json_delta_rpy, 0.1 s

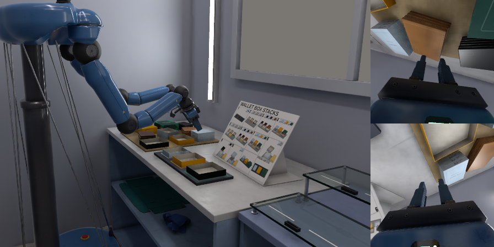R 654 -108 109, 51 15 -84, 11 96 25, 33. L 746 147 86, 41 -45 -79, 37 88 -30, 33. Base. Camera -195 -1681 513, 43 88 -21, 90 -44 1

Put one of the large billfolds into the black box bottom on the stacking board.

{"right": {"position": {"x": 9.8, "y": 22.7, "z": 1.5}, "rotation": {"roll": 0.8, "pitch": -0.7, "yaw": -0.3}}}
